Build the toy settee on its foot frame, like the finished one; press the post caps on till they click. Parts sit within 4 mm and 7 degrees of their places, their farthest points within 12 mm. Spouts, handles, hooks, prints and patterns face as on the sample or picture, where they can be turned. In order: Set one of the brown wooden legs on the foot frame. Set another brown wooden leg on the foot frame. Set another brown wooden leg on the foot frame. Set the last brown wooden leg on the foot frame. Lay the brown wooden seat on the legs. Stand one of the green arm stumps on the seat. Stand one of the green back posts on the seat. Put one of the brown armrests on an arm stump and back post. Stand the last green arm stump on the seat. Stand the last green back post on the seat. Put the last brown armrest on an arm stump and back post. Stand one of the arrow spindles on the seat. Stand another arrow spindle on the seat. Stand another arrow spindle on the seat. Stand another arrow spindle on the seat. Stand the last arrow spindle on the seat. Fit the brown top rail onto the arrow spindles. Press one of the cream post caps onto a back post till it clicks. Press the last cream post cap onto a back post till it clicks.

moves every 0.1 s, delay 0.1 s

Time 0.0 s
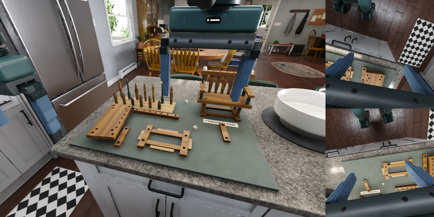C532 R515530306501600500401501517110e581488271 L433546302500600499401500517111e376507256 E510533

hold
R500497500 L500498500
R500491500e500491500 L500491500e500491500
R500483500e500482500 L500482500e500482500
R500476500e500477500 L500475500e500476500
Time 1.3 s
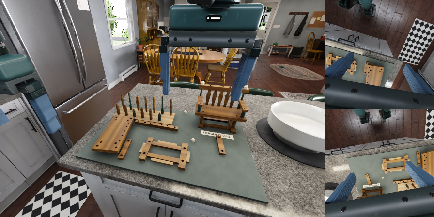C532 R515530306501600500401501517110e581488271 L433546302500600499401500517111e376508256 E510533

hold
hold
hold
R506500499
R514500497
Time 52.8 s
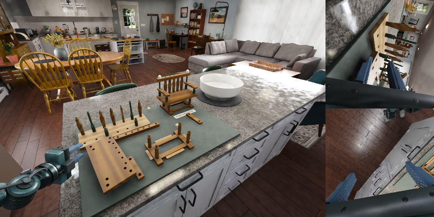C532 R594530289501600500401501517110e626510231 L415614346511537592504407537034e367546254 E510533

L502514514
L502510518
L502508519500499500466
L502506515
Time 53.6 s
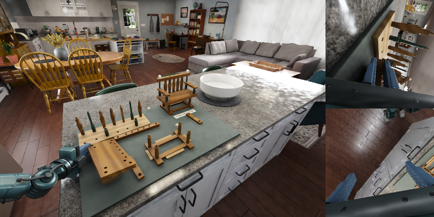C532 R594530289501600500401501517110e626510231 L417620356511534594504406533016e370549268 E510533

L499485499514500499500
L501481499517500498500
L499480498517499497500
L489476498514495497500
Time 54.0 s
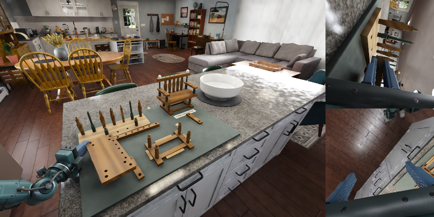C532 R594530289501600500401501517110e626510231 L417614355512513598503401513016e371551269 E510533

L477473498510491498500
L468472498505486499500
L464473497502483499500
L462473497500481499500
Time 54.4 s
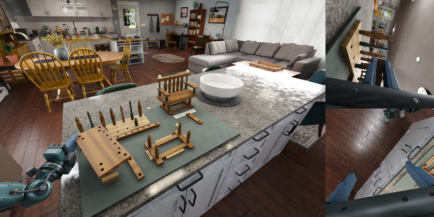C532 R594530289501600500401501517110e626510231 L407604354496501600501400501016e370550265 E510533

L462474497500480499500
L462473497500480499500
L462473497500481499500
L464474497501483498500
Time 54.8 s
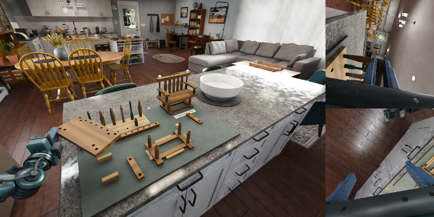C532 R594530289501600500401501517110e626510231 L391593353468501595502400502016e368547258 E510533

L470478496501486498500
L481486497501492499500
hold
hold
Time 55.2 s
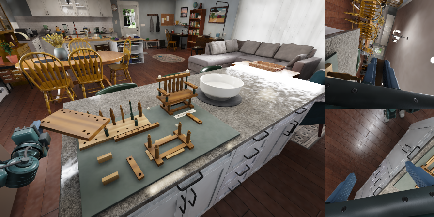C532 R594530289501600500401501517110e626510231 L380585352453501588501400501016e367545253 E510533

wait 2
L500499500500500498500
hold
B501498500
L501500500501500499500 B501495501
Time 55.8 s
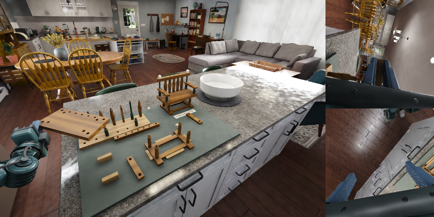C532 R594530289501600500401501517110e626510231 L380585352453501588500400502016e367545253 E510533

B501493501
B502491502
B503489502
B503486502
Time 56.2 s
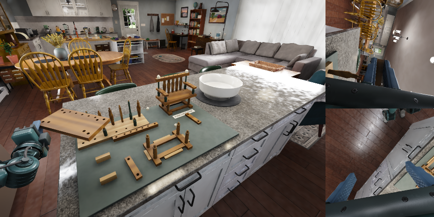C532 R594530289501600500401501517110e626510231 L380585352453501588501400501016e367545254 E510533

B503484502
B504482503
B504480503
B505477503
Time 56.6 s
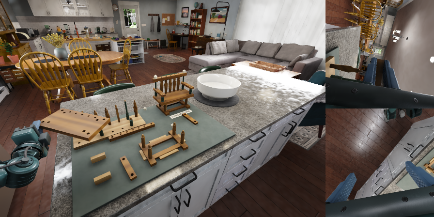C532 R594530289501600500401501517110e626510231 L380585352453501588501400501016e367545254 E510533

B505475504
B506474504
B506472505
B506471505
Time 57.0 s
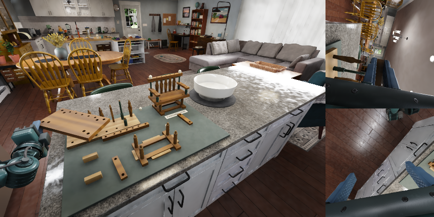C532 R594530289501600500401501517110e626510231 L380585352453501588501400501016e367545253 E510533

L500499500 B506469505
B507467505
B508465505
B508464506
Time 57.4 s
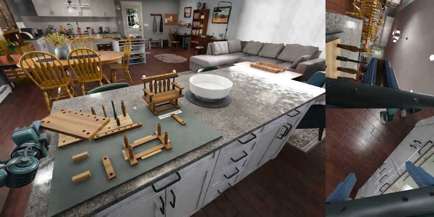C532 R594530289501600500401501517110e626510231 L380585352453501588501400501016e367545253 E510533

B508463506
B508462506
B508461506
B509461506
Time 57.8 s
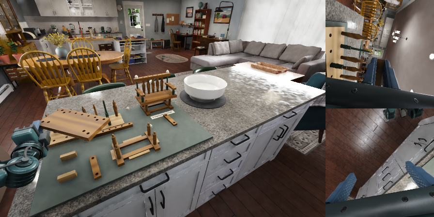C532 R594530289501600500401501517110e629510231 L380585352453501588501400501016e369545253 E510533

B509460506
B509459506
B509458507
B509458507
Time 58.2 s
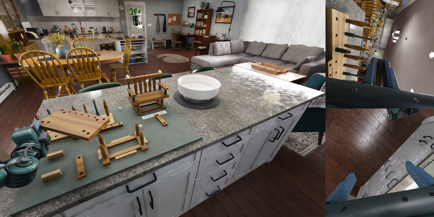C532 R594530289501600500401501517110e629510231 L380585352453501588501400501016e369545253 E510533

B509458507
B509457506
B509457506
B509458506
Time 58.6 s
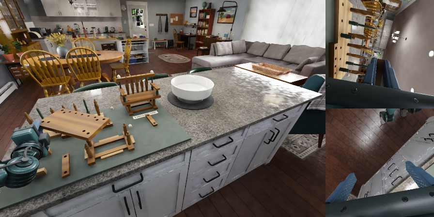C532 R594530289501600500401501517110e629510231 L380585352453501588501400501016e369545253 E510533

B509459507
B509459507
B509459507
B509459506
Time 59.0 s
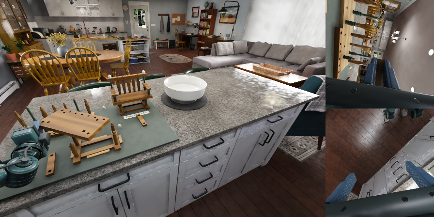C532 R594530289501600500401501517110e626510231 L380585352453501588501400501016e367545253 E510533

B509461506
B508462506
B508463506
B508464506
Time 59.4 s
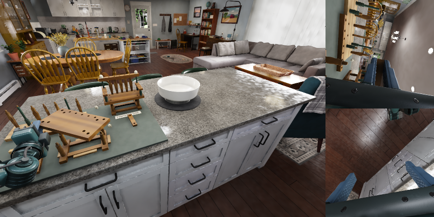C532 R594530289501600500401501517110e628510231 L380585352453501588501400501016e369545253 E510533

B507465505
B507466505
B507468505
B507470505
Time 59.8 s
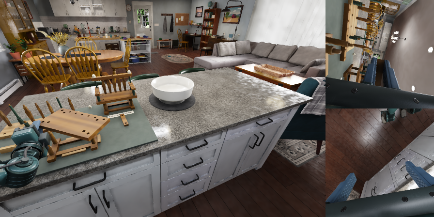C532 R594530289501600500401501517110e626510231 L380585352453501588501400501016e367545253 E510533

B506472504
B506473504
B505475504
B505477504
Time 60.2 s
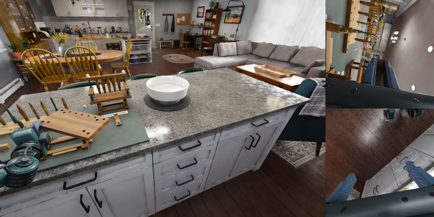C532 R594530289501600500401501517110e626510231 L380585352453501588501400501016e367545253 E510533

B504479503
B504481503
B503484503
B503486502
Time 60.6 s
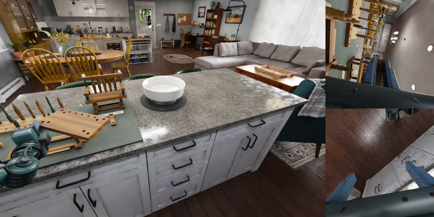C532 R594530289501600500401501517110e626510231 L380585352453501588501400501016e367545253 E510533

B503488502
B502490502
B502492501
B501495500
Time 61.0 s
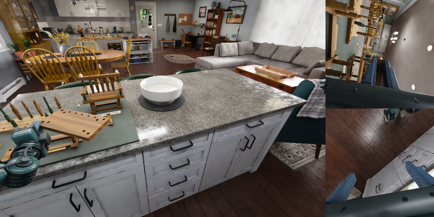C532 R594530289501600500401501517110e627510231 L380585352453501588501400501016e367545253 E510533

hold
hold
hold
E508499
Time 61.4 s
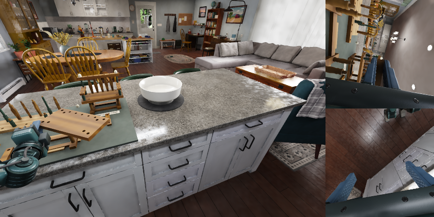C532 R594530289501600500401501517110e626510231 L380585352453501588501400501016e367545253 E510533

E532497
E566494
E598492
E619490
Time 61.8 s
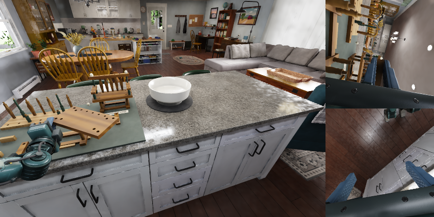C532 R599530279501600500404501527110e626511218 L394586364462501593501400501016e370545267 E516532

E620490
E602491
E569494
hold
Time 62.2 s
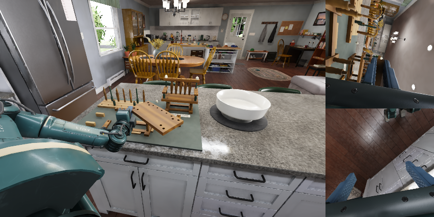C530 R612531227501600500427501569110e607511160 L468587397509501600501400501016e403546322 E543530

hold
hold
hold
hold
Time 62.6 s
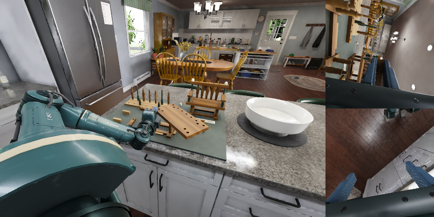C529 R611532213501600500436501577110e598512147 L490587399522501598501400500016e416546333 E551529

hold
L496501502500497499500
L490504506500494499500
L481509511499488499500
L474513515499484499500
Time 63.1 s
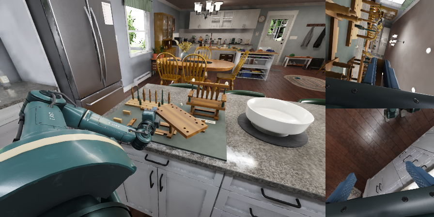C529 R611532212501600500437501577110e597512146 L488588401516500599501400500016e417547334 E551529

L470515517499481499500
L469515517500480498500
L468515517500480498500
L468515517500480499500
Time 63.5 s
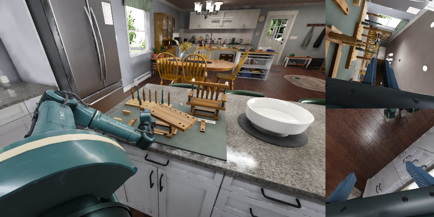C529 R611532212501600500437501577110e597512146 L475594408488500599501400500016e422548338 E551529

L469515516499481499500
L472514514499482498500
L478510510500486498500
L487506506500491499500
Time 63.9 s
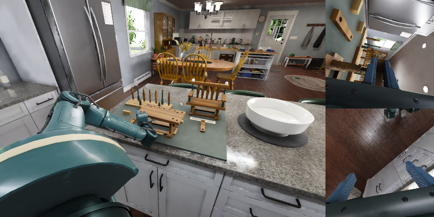C529 R611532212501600500437501577110e597512146 L463600414462500592501400501016e429551342 E551529

L494502503500496499500
L498500501
hold
hold
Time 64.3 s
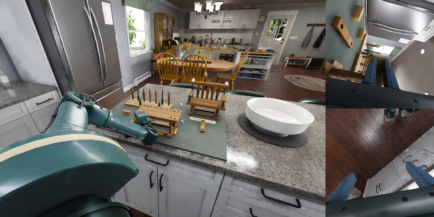C529 R611532212501600500437501577110e597512146 L460602416457501590501400501016e431552343 E551529

L501503500502500499500
L501507500
L501509500
L501508500501501498500
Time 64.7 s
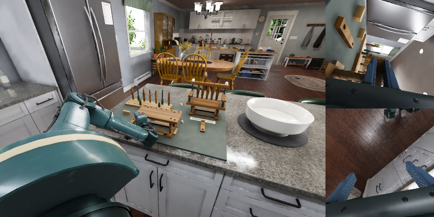C529 R611532212501600500437501577110e597512146 L460603416457499590501400499016e433553344 E551529

L500507500
L500507500
L500508500
L500509500
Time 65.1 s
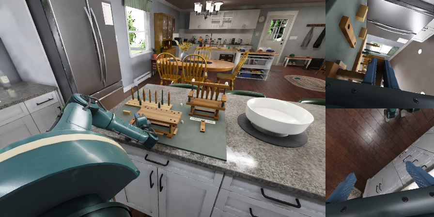C529 R611532212501600500437501577110e597512147 L460605416457497590499400497016e434554345 E551529

L500509500
hold
L500508500497500501500
hold
L500507500
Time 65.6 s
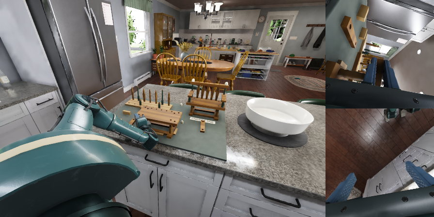C529 R611532212501600500437501577110e597512147 L460606416457497590499400496016e435555345 E551529

L500505500500500498500
L500503500502500497500
L500500500
L500498500499500500500
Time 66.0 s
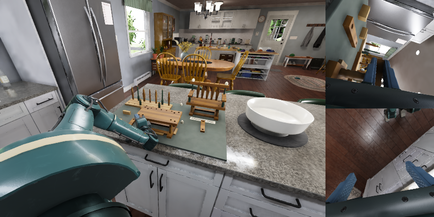C529 R611532212501600500437501577110e597512146 L460607416457496590497400494016e435555345 E551529

L500497500497500502500
L500496500497500502500
L500496500498500501500
hold
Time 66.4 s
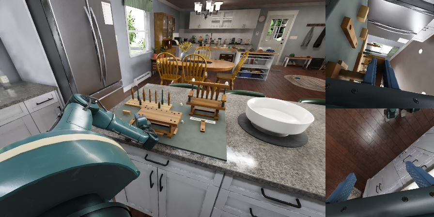C529 R611531212501600500437501577110e597512146 L460606416457498590500400498016e434554344 E551529

L499501499
L499503499e504499502
L499505499
L500505500499500500500
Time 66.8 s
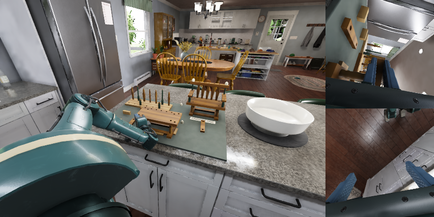C529 R611532212501600500437501577110e597512146 L460606416457498590500400498016e434554345 E551529

hold
hold
hold
L500505500498500502500
L500505500498500503500
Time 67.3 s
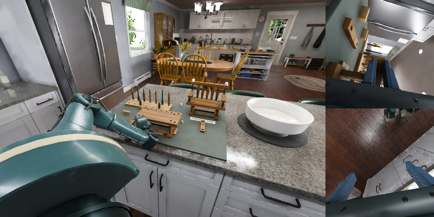C529 R611532212501600500437501577110e597512147 L460607416457498590500400498016e435554345 E551529

L500504500499500501500
L499502500500500499500
hold
hold
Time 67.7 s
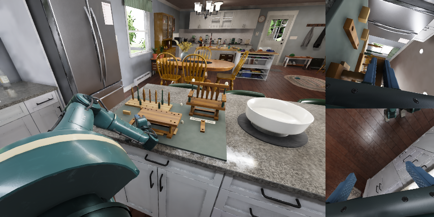C529 R611532212501600500437501577110e597512147 L460607416457498590501400499016e435554345 E551529

L500501500
hold
L500502500499500500515
hold
hold
L500501500500500500500
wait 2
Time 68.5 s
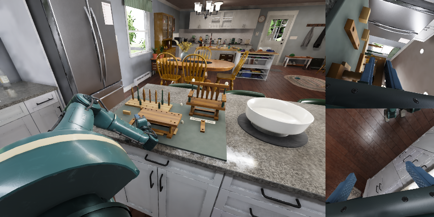C529 R611532212501600500437501577110e597512146 L460608416457499590501400499028e436555345 E551529

L500500499
L502500495
L504499490
L509497483499500500500
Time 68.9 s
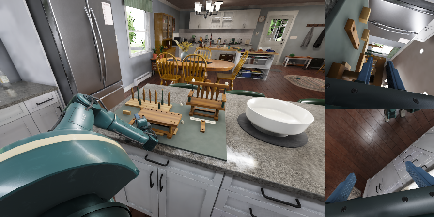C529 R611532212501600500437501577110e597512146 L461608415457499590501400499031e436555345 E551529

L513494479498500499500
L517485482494499497500
L519475489489498496504
L520468495485497494500
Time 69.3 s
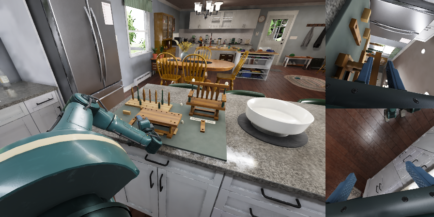C529 R611532212501600500437501577110e597512146 L466605407457503590499400503031e434553345 E551529

L521466497483497493500
L523474498483497493500
L523486498483497493500
L524496498482497493500
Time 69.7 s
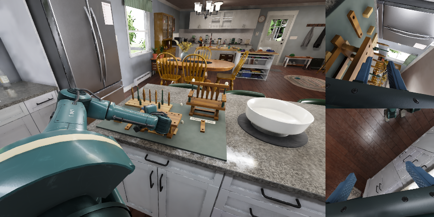C529 R611532212501600500437501577110e597512147 L474592406454528584490404526035e432549344 E551529

L523501497482497493500
L524504497482497493500
L523504497482497493500e519494508
L522504497483497493500e519493508
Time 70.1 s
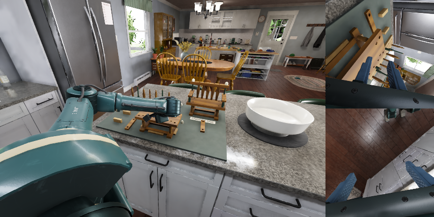C529 R611532212501600500437501577110e597512146 L483592405454550574480414546035e438547347 E551529

L521503496484497493500
L516503497488498495500
L511501498492499497500
L505501499
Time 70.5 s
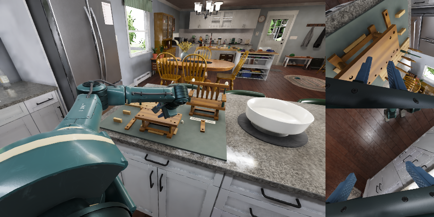C529 R611532212501600500437501577110e597512147 L492593403457571556469430565035e445545349 E551529

hold
hold
hold
hold
B501503500
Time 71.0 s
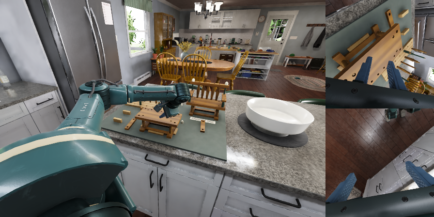C529 R611532212501600500437501577110e597512147 L494594403458573553468433567035e446545350 E551529

B502508500
B503513500
B504516500
B505520500
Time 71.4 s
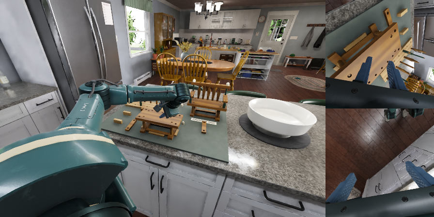C529 R611532212501600500437501577110e597512147 L494594403457573554468433567035e446545350 E551529

B506523501
B507527501
B508530500
B509533500
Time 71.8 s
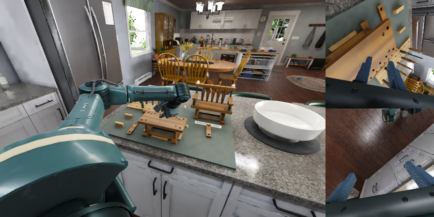C529 R611532212501600500437501577110e598512145 L494594403457573554468433567035e447545348 E551529

B509535500
B510537501
B510538501
B510539501
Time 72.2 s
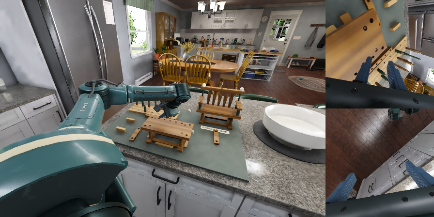C529 R611532212501600500437501577110e598512145 L494594403458573554468433567035e447545348 E551529

B510540500
B510540500
B510540500
B510539501
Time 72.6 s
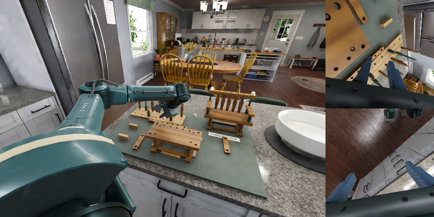C529 R611532212501600500437501577110e598512145 L494594403458573554468433567035e447545348 E551529

B510538501
B510537501
B509535500
B508532500
